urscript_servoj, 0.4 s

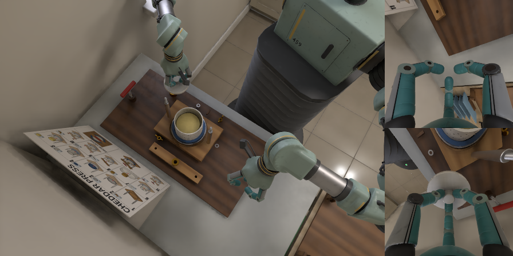R joints 72 55 -71 119 -140 121 -117, 427 -268 150, 1 0 -100, 74 -67 0, 19, tips 0 -18 146, 15 9 146, -15 8 147. L joints 89 43 -87 118 -140 104 -120, 510 177 202, 32 -2 -95, -90 -32 -30, 22, tips 0 19 132, 16 -9 132, -16 -9 132. Torso joints 433. Base. Camera 705 174 1031, -22 -27 -94, -78 63 0
servoj([1.2490, 0.9513, -1.2453, 2.0784, -2.4387, 2.1144, -2.0475]) # right
rq_move(222) # right
set_thumb([0.000, -0.018, 0.146]) # right
set_index([0.015, 0.009, 0.146]) # right
set_middle([-0.015, 0.008, 0.147]) # right
servoj([1.5498, 0.7507, -1.5114, 2.0540, -2.4453, 1.8199, -2.0902]) # left
rq_move(216) # left
set_thumb([0.000, 0.019, 0.132]) # left
set_index([0.016, -0.009, 0.132]) # left
set_middle([-0.016, -0.009, 0.132]) # left
set_torso([0.433])
set_base([0.000, 0.000, 0.0000])

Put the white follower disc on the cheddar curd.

servoj([1.3450, 0.5921, -1.2783, 1.8972, -2.4979, 2.2292, -1.9399]) # right
rq_move(248) # right
set_thumb([0.000, -0.007, 0.141]) # right
set_index([0.001, 0.001, 0.139]) # right
set_middle([-0.001, 0.000, 0.140]) # right
servoj([1.5496, 0.7513, -1.5114, 2.0565, -2.4461, 1.8202, -2.0887]) # left
rq_move(215) # left
set_index([0.017, -0.009, 0.132]) # left
set_middle([-0.017, -0.009, 0.132]) # left
set_base([0.000, 0.000, -0.0001])
